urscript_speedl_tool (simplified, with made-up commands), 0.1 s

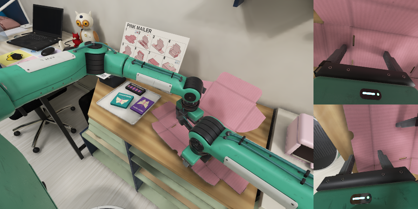R 139 539 283, 3 98 21, 73 -16 66, 66. L 145 560 451, 7 100 5, 61 0 -79, 104. Base. Camera 575, 1 70 72, 100 -1 0

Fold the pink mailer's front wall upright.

right: speedl(in_tool([-0.002, 0.046, -0.035, 0.05, -0.02, 0.14]), a=5)
right: rq_move(106)
left: speedl(in_tool([0.000, 0.000, 0.000, 0.00, 0.00, 0.00]), a=5)
left: rq_move(14)
set_base([0.000, 0.000, 0.00])
